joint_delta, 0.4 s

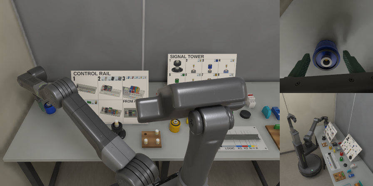R joints -23 72 26 0 82 -2, 769 237 45, 0 0 -100, 43 -90 0, 74. Torso joints 375. Base. Camera -301 175 918, 69 -35 -64, -45 -89 0

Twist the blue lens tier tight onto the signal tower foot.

R501500508504489498477 B500500500
